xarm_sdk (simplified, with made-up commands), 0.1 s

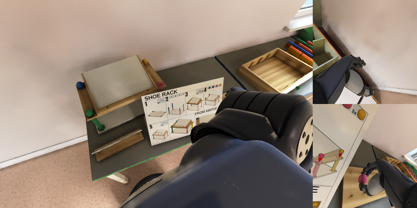R 188 -675 97, 9 -8 -99, 71 -70 12, 25, tips 15 27 124, 23 67 125, 6 68 125, -10 42 56, -22 41 52. L 421 520 308, 62 17 -77, -74 -20 -64, 78, tips 15 -1 124, 21 -93 126, 4 -93 125, -12 -94 122, -28 -95 107. Base. Head -40 56. Camera 104 -45 765, 42 -36 -83, -64 -77 0
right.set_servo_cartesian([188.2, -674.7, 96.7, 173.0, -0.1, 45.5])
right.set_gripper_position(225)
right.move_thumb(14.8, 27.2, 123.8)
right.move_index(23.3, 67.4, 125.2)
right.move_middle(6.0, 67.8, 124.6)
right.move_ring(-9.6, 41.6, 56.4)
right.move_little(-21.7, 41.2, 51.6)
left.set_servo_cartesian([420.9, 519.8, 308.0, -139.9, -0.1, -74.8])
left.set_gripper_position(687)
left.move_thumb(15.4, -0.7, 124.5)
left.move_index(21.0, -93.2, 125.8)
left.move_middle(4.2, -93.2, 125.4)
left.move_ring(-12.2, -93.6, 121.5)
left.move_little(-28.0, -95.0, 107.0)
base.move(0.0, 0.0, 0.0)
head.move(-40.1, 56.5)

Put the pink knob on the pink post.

right.set_servo_cartesian([196.2, -676.0, 136.6, 173.0, -0.1, 47.0])
right.set_gripper_position(96)
right.move_thumb(15.9, 38.0, 121.4)
right.move_index(22.4, 61.0, 123.7)
right.move_middle(6.0, 63.0, 123.1)
right.move_ring(-10.6, 42.5, 55.6)
right.move_little(-21.7, 42.1, 50.7)
left.set_servo_cartesian([420.9, 520.0, 307.9, -140.0, -0.1, -74.8])
left.set_gripper_position(684)
left.move_thumb(15.3, -0.7, 124.5)
left.move_index(20.9, -92.8, 126.0)
left.move_middle(4.1, -92.6, 125.5)
left.move_ring(-12.2, -93.4, 121.3)
left.move_little(-27.9, -95.2, 107.5)
